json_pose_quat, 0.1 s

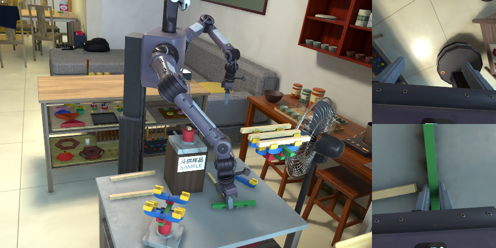R 458 -520 17, 24 9 -97, 37 -93 0, 16. L 398 331 177, 0 0 -100, 0 -100 0, 110. Base. Camera 349 -1644 854, -9 91 -41, 98 14 10
{"right": {"position": [0.458, -0.520, 0.017], "rotation": [0.024, -0.973, -0.188, -0.128], "gripper": 0.016}, "left": {"position": [0.398, 0.331, 0.177], "rotation": [0.000, 1.000, 0.000, -0.001], "gripper": 0.110}, "base": [0.000, 0.000, 0.000]}

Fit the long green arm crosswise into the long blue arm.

{"right": {"gripper": 0.000}, "left": {"rotation": [0.001, 1.000, 0.000, -0.001]}}
